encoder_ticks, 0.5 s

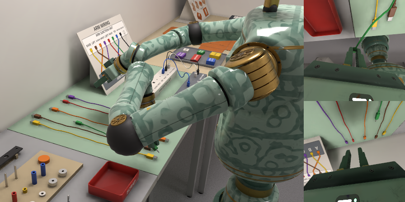R joints 79 23 -89 88 52 -81 101, 642 -90 140, 71 -1 -70, 1 100 0, 23. L joints 64 37 -75 118 135 -137 -68, 316 157 111, -34 12 -93, -35 -94 1, 11. Torso joints 324. Base. Camera 11 1047 729, 30 -84 -45, -92 -37 7
2947,2308,1035,3046,2638,1126,3198,23,2782,2467,1191,3396,3581,485,1274,11,324,0,0,2048

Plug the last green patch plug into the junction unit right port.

2906,2069,1002,2705,2563,1269,3143,23,2737,2495,1212,3390,3532,470,1201,0,324,0,0,2048
